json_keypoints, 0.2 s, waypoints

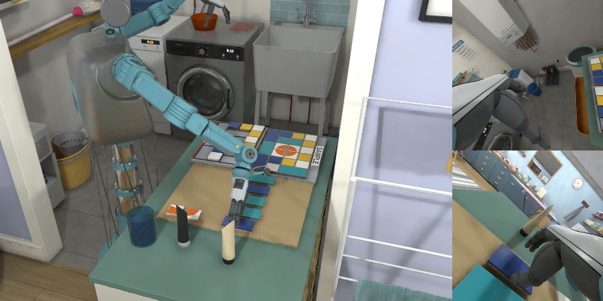R 218 -763 54, -14 -14 -98, -69 -70 20, 63, tips 15 8 124, 21 85 125, 4 86 125. L 538 62 497, 0 0 -100, -100 0 0, 96, tips 15 12 123, 21 -106 124, 4 -106 125. Base. Camera -360 -1849 1084, 38 77 -52, 89 -45 -1
{"right": {"points": [234.5, -745.6, 171.1, 246.2, -734.0, 45.3, 189.4, -791.7, 61.8], "thumb": [15.4, 7.9, 124.2], "index": [21.1, 85.3, 125.1], "middle": [4.1, 85.7, 125.4]}, "left": {"points": [537.5, 62.3, 617.0, 479.5, 62.3, 497.0, 595.5, 62.4, 497.1], "thumb": [15.2, 12.0, 123.1], "index": [21.2, -105.7, 124.2], "middle": [4.1, -106.2, 125.3]}, "base": [0.0, 0.0, 0.000]}

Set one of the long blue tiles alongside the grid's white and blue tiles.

{"right": {"points": [234.0, -744.2, 163.6, 245.9, -732.5, 37.7, 188.9, -790.5, 54.3], "thumb": [15.5, 7.6, 124.2], "index": [21.1, 85.5, 125.1], "middle": [4.2, 85.9, 125.5]}, "left": {"points": [537.5, 62.5, 617.1, 479.6, 62.4, 497.0, 595.6, 62.5, 497.1]}}
